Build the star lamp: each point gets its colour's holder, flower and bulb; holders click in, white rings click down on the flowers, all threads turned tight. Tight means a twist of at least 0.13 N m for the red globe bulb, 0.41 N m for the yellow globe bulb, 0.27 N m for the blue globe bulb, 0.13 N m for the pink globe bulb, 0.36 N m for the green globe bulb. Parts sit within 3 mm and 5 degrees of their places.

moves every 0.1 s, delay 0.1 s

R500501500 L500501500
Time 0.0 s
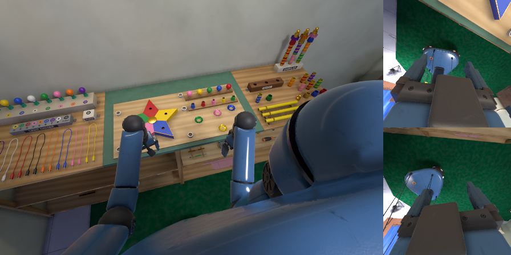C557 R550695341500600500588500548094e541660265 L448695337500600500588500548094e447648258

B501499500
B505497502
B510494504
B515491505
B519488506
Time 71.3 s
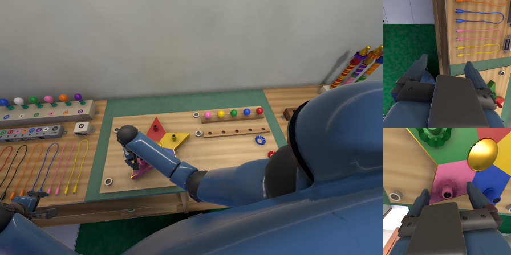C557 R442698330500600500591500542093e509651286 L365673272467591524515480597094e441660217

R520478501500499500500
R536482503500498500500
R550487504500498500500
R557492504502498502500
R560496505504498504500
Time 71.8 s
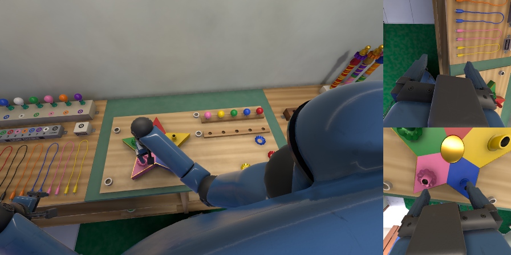C557 R464689331498600502589501545093e522656281 L365673272467591524515480597094e441660217

R561499505504498503500
R562501505503497500500
R562501505503497499500
R562502505502498499500
R562502505501498498500
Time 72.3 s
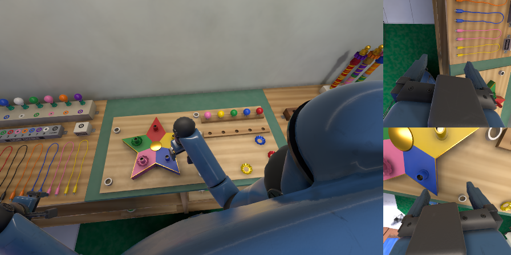C557 R498688334495600507587501549093e540660267 L365673272467591524515480597094e441660217

R563503505500497497500
R563503504500497497500
R563504504500497497500
R563505505500497497500
R563506505499497497500
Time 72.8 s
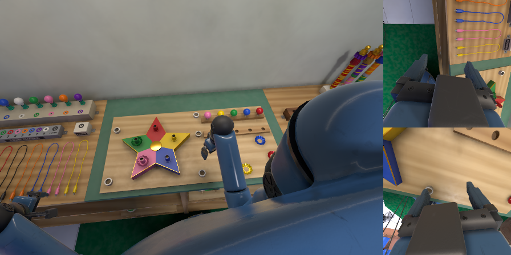C557 R532689336498600507584498554093e542660258 L365673272467591524515480597094e441660217

R563507505499497497500
R563508504498498497500
R563509504497498498500
R562510504497497499500
R562512504497497499500
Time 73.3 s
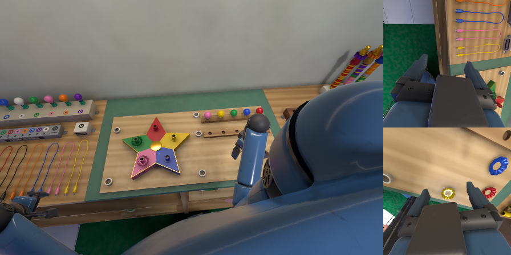C557 R566693338499600502581499558093e541660265 L365673272467591524515480597094e441660217

R562514505498498499500
R562517505499498499500
R559520504500498499500
R550522503500498499500
R539523503500498499500
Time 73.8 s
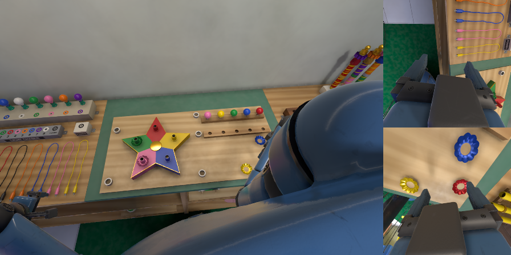C557 R597702340499600500579501562093e550659277 L365673272467591524515480597094e441660217

R525521502500498499500
R513517501
R505510501500499499500
hold
hold
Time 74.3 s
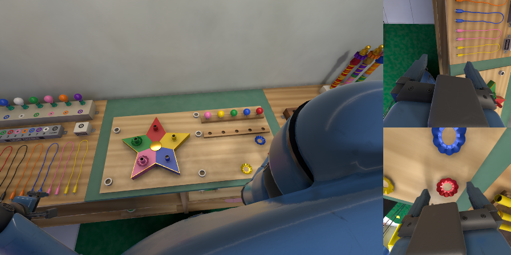C557 R604709341500600500577500564093e553658280 L365673272467591524515480597094e441660217

hold
R500507500500501500460
R500511500500502500460
R500510500500501500460
R500506500
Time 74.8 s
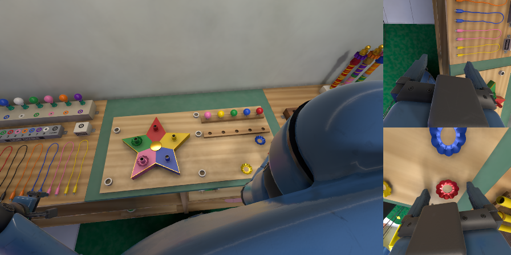C557 R604712341500600500578500562086e553658279 L365673272467591524515480597094e441660217

R500503500500500500466
hold
hold
hold
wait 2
R496492501
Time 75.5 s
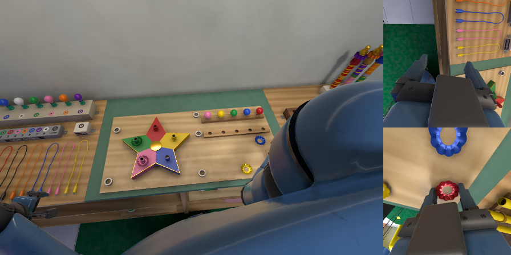C557 R604712341500600500578500562055e553658279 L365673272467591524515480597094e441660217

R489483502
R478480504
R468480507
R456481510
R448482512
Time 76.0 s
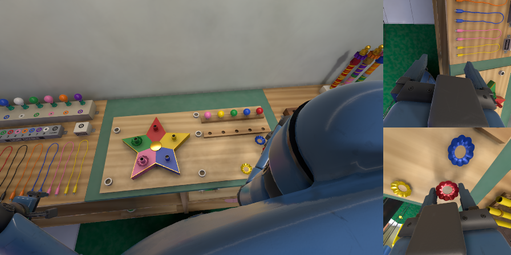C557 R590701344500600500578500562055e549659277 L365673272467591524515480597094e441660217

R444485513
R442487514
R442490513
R442492513
R441493514502500501500
